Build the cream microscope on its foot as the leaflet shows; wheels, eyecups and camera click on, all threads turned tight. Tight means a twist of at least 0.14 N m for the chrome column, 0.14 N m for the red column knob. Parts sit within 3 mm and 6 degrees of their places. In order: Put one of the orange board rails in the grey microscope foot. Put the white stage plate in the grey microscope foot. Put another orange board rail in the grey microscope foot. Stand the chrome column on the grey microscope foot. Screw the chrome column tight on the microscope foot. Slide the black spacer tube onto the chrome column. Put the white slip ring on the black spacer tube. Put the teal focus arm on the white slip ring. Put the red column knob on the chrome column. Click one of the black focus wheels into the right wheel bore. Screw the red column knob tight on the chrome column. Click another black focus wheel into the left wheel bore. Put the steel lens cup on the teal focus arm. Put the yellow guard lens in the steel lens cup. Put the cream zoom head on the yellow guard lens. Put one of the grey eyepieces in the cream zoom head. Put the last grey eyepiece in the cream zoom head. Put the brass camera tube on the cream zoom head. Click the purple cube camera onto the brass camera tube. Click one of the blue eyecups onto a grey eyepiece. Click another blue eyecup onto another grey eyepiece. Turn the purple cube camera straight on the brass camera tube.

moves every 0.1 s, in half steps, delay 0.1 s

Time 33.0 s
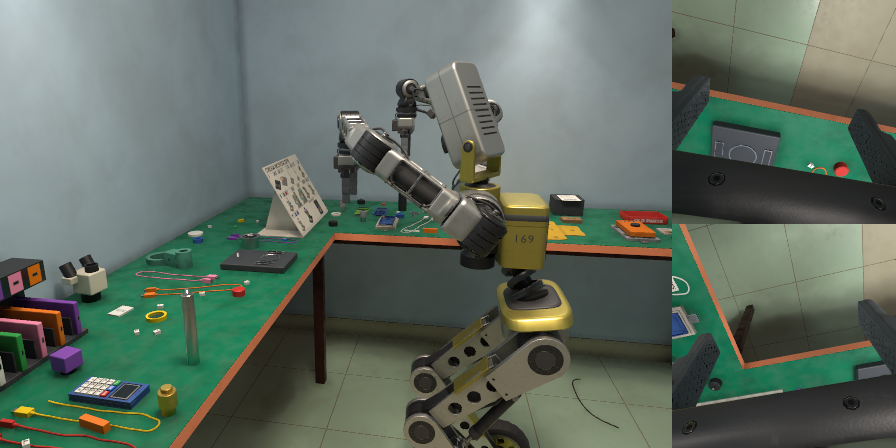C515 R557555656500600500478500402110e625522669 L510577604500600500479500402110e521535534

hold
R500496500 L500496500
R500486500e500486500 L500486500e500486500
R500470500e500470500 L500470500e500470500
R500458500e500458500 L500458500e500458500
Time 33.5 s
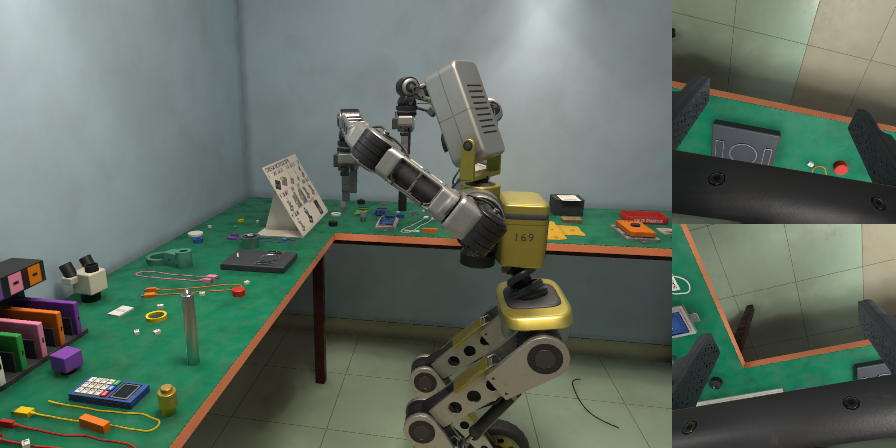C515 R557552656500600500478500402110e625519669 L510574604500600500479500402110e521532534

R500450500e499454497 L500448500e502454501
R500450500e498454499 L500450500e502454501
R500452500e498456499 L500454500e502456501
R500458500e500458500 L500458500e500458500
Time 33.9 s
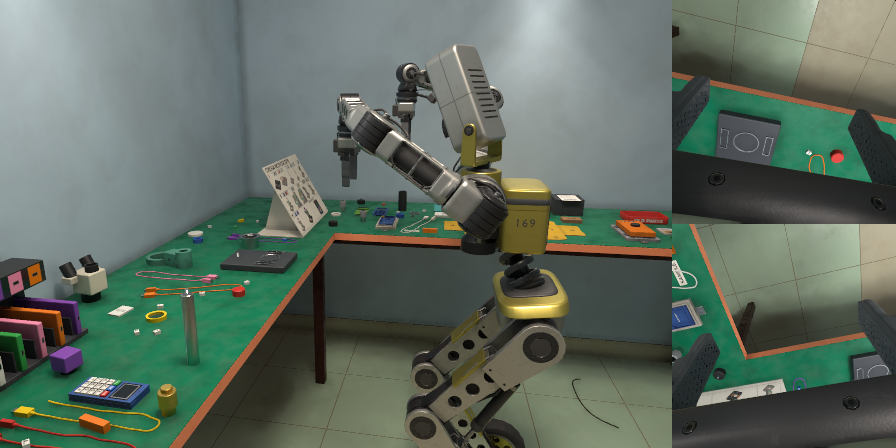C515 R557541656500600500478500402110e625509668 L510563604500600500479500402110e522522534

R500460500e500458500 L500460500e500458500
R500460500e500458500 L500458500e500458500
R500458500e500458500 L500458500e500458500
R500458500e500458500 L500458500e500458500
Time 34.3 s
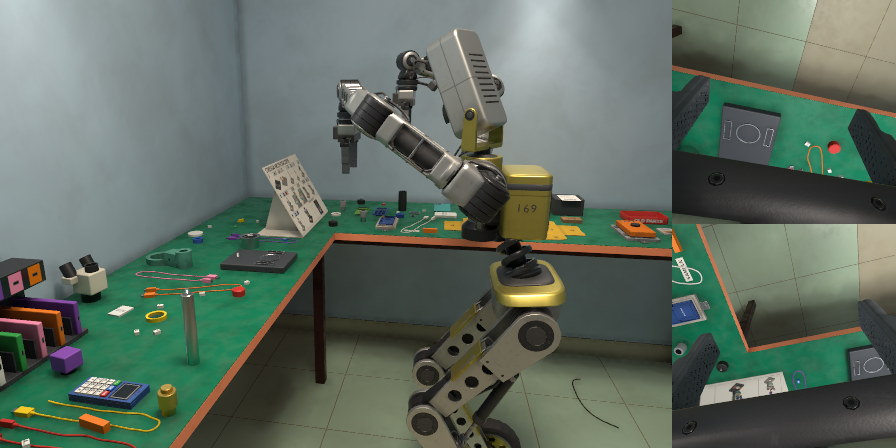C515 R557532656500600500478500402110e625500668 L510554604500600500479500402110e522513534

R500460500e500458500 L500460500e500460500
R500464500e501460503 L500464500e498460499
R500474500e502466504 L500474500e495464497
R500488500
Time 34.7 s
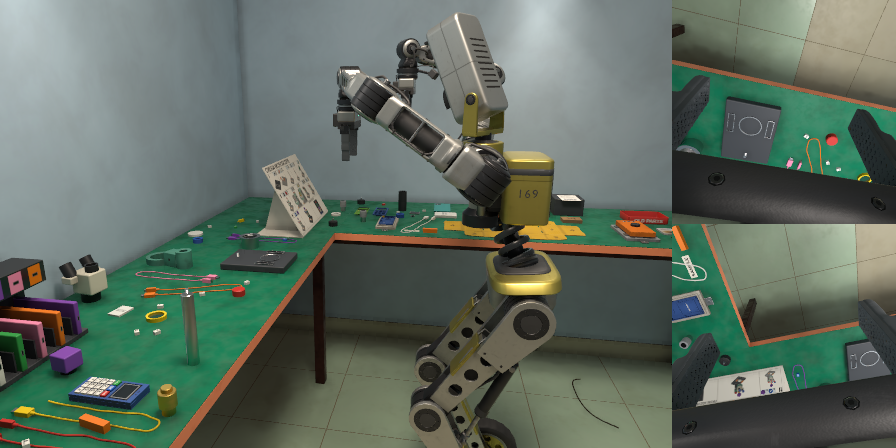C515 R557524656500600500478500402110e625492669 L510546604500600500479500402110e521504534

hold
hold
hold
hold
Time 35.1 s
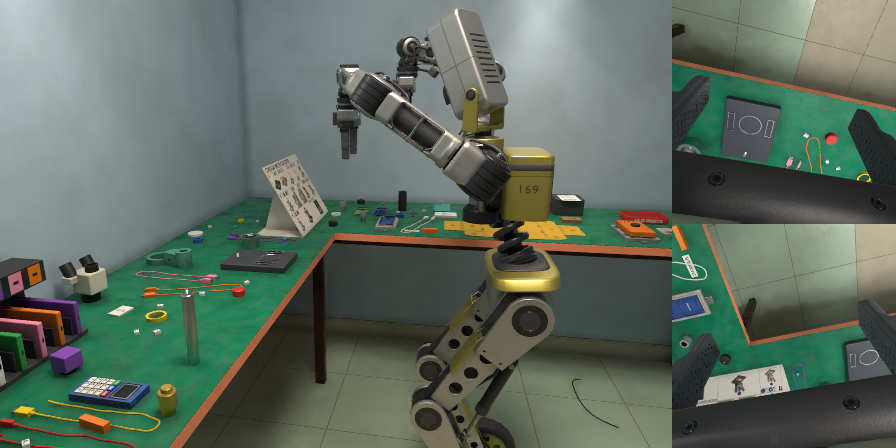C515 R557524656500600500478500402110e625491669 L510546604500600500479500402110e521504534

hold
L502498501
L505500503504498498500
L509500508506494494500
L515500513509492492500e501494494
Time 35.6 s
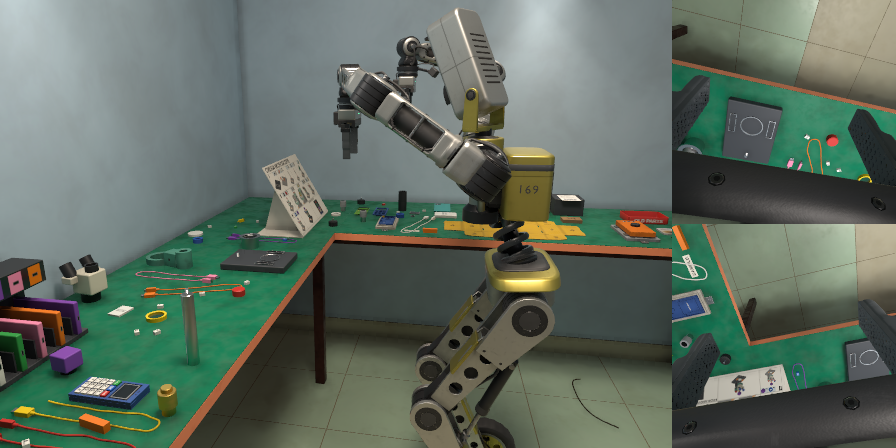C515 R557524656500600500478500402110e625491669 L511546605502600502481503402110e521504534

L521500519512490486500e504490493
L526498522516486484500e502492489
L533494526518482480500e499496486
L539490529521476475500e500494484
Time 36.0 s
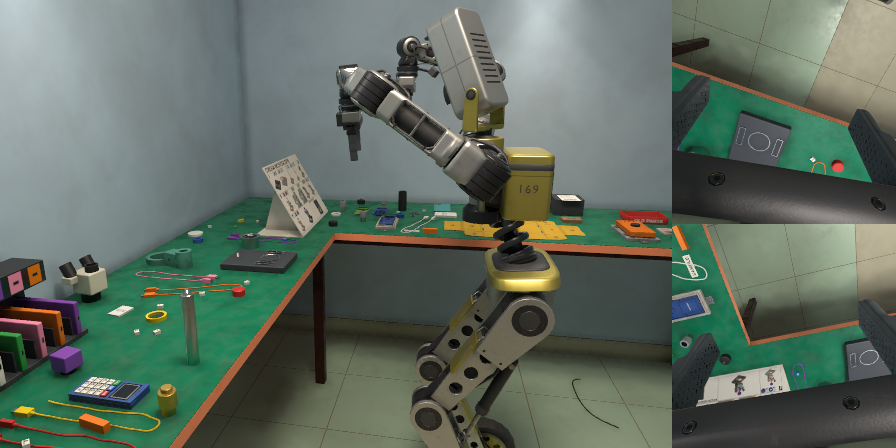C515 R557524656500600500478500402110e625491669 L517546610512598514492515402110e521503532

L540486535522472469500e501492482
L542480538523468465500e501492482
L543472541525464461500e501492478
L542462543526458455500e501492475
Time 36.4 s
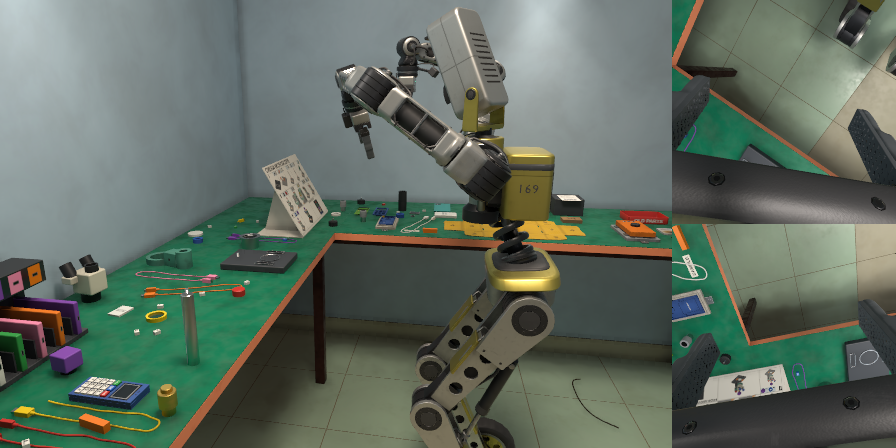C515 R557524656500600500478500402110e625491669 L526542618530588536521531407110e522501528

L537452544524454447500e502492473
L528444544522450441500e503492474
L516436544520444438500e505490471
L501430542518440432500e505490468
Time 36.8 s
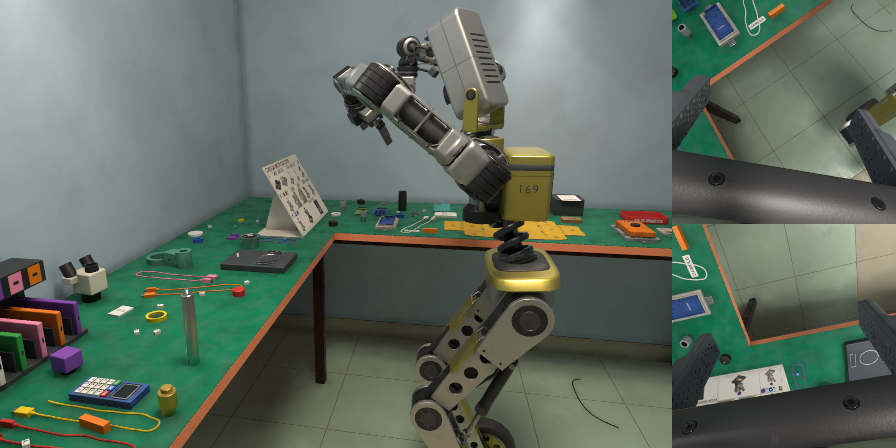C515 R557524656500600500478500402110e625491669 L532530627544564563565526429110e522499522

L482428538518436425500e503492467
L463428532516432419500e504492465
L442430524515430414500e507492465
L421440512513428410500e507492465
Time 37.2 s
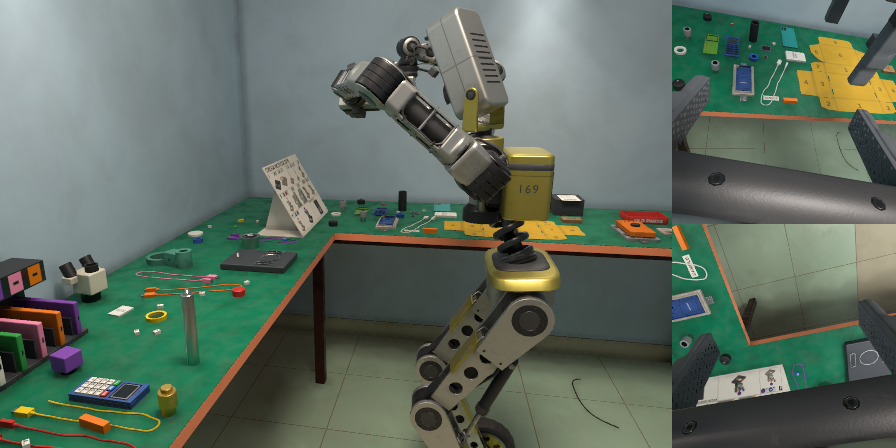C515 R557524656500600500478500402110e625491669 L524515634532531589594482472110e524497515

L402456499510424407500e507494465
L385474482510422402500e509494464
L378496464510422402500e509494464
L374522446509420401500
